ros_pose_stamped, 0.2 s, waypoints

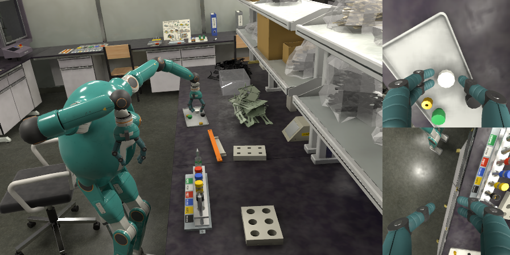R 360 -398 1101, 0 0 -100, 85 53 0, 42, tips 0 -30 146, 12 29 146, -12 29 147. L 261 753 826, 0 0 -100, 100 -10 0, 45, tips 0 32 145, 12 -30 147, -12 -30 146. Base. Camera 928 -1341 1702, -30 86 -42, 95 29 -8
right_pose: {position: {x: 0.3596, y: -0.3982, z: 1.1006}, orientation: {x: 0.486, y: 0.874, z: -0.001, w: 0.002}}
right_gripper: {position: 0.0422}
right_thumb: {thumb_x: 0.0000, thumb_y: -0.0302, thumb_z: 0.1456}
right_index: {index_x: 0.0115, index_y: 0.0288, index_z: 0.1461}
right_middle: {middle_x: -0.0115, middle_y: 0.0294, middle_z: 0.1467}
left_pose: {position: {x: 0.2614, y: 0.7534, z: 0.8261}, orientation: {x: 0.740, y: 0.672, z: 0.003, w: 0.001}}
left_gripper: {position: 0.0448}
left_thumb: {thumb_x: 0.0000, thumb_y: 0.0316, thumb_z: 0.1450}
left_index: {index_x: 0.0115, index_y: -0.0304, index_z: 0.1466}
left_middle: {middle_x: -0.0115, middle_y: -0.0303, middle_z: 0.1464}
base: {forward: 0.0000, left: 0.0000, turn_left: 0.000}

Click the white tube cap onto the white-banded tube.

right_pose: {position: {x: 0.3595, y: -0.3982, z: 1.1005}, orientation: {x: 0.486, y: 0.874, z: 0.000, w: 0.002}}
right_gripper: {position: 0.0419}
right_thumb: {thumb_x: 0.0000, thumb_y: -0.0294, thumb_z: 0.1453}
right_index: {index_x: 0.0115, index_y: 0.0289, index_z: 0.1461}
right_middle: {middle_x: -0.0115, middle_y: 0.0293, middle_z: 0.1468}
left_pose: {position: {x: 0.2614, y: 0.7533, z: 0.8263}, orientation: {x: 0.740, y: 0.672, z: 0.003, w: 0.001}}
left_gripper: {position: 0.0274}
left_thumb: {thumb_x: 0.0000, thumb_y: 0.0206, thumb_z: 0.1450}
left_index: {index_x: 0.0115, index_y: -0.0184, index_z: 0.1466}
left_middle: {middle_x: -0.0115, middle_y: -0.0183, middle_z: 0.1464}
base: {forward: 0.0000, left: -0.0001, turn_left: 0.000}
